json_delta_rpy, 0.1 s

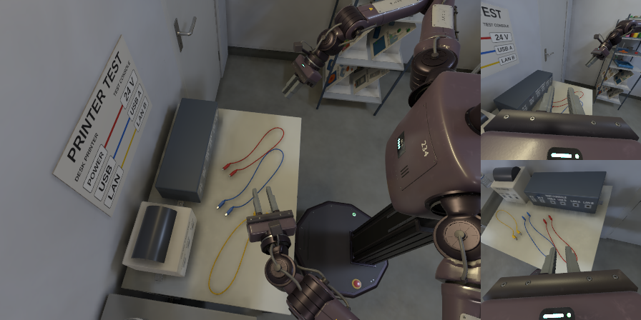R 432 -293 243, 52 39 -76, 41 -89 -19, 17. L 478 126 321, 31 -93 -20, -95 -31 -2, 26. Base. Camera 491 409 1027, 7 -47 -88, -99 -15 0

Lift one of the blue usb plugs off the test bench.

{"right": {"position": {"x": 8.0, "y": 20.4, "z": -8.3}, "rotation": {"roll": -0.7, "pitch": -0.1, "yaw": 1.6}}, "left": {"position": {"x": 1.4, "y": 6.2, "z": -8.1}, "rotation": {"roll": 0.7, "pitch": 2.2, "yaw": 3.6}}}
